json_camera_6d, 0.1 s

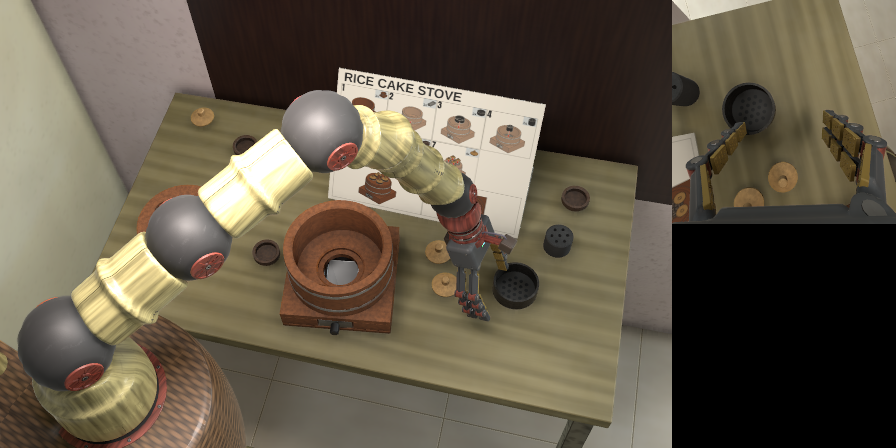R 301 128 1682, 36 65 67, -47 75 -47, 110. Base. Camera 2368, -8 -53 -85
{"arm": {"position": [0.301, 0.128, 1.682], "rotation": [0.804, 0.149, -0.576, -0.472, 0.749, -0.465], "gripper": 0.110}, "base": [0.000, 0.000, 0.000]}

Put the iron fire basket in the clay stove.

{"arm": {"position": [0.338, 0.106, 1.692], "rotation": [0.836, 0.020, -0.548, -0.354, 0.783, -0.512], "gripper": 0.110}, "base": [0.000, 0.000, 0.000]}
